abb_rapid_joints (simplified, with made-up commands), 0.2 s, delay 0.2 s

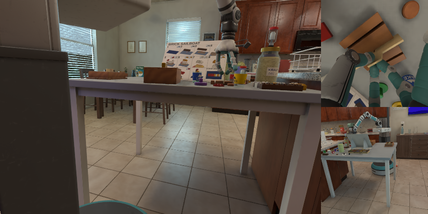R joints 2 51 85 0 44 -127, 670 -19 902, 0 0 -100, -57 82 0, 9, tips 0 -13 147, 112 -37 130, 7 10 147, -8 10 147, -111 -36 131. Torso joints 760. Base. Camera -91 -486 888, 60 77 -21, 79 -61 3
MoveAbsJ [2.0,51.0,85.0,0.4,43.8,-127.1], v10, fine, tool0;
g_MoveTo 9.2;
Set_thumb [0.0,-12.7,146.6];
Set_index [112.2,-36.6,129.6];
Set_middle [7.1,9.7,147.0];
Set_ring [-7.7,10.5,147.1];
Set_little [-110.5,-35.7,131.4];
Set_torso [760.2];
Set_base [0.0,0.0,0.0];

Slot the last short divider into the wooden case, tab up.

MoveAbsJ [1.9,51.4,84.9,0.4,43.5,-127.0], v10, fine, tool0;
g_MoveTo 0.0;
Set_thumb [0.0,-6.5,145.4];
Set_index [112.5,-36.6,129.4];
Set_middle [2.8,3.4,146.9];
Set_ring [-2.5,3.7,147.5];
Set_little [-112.7,-36.3,129.3];
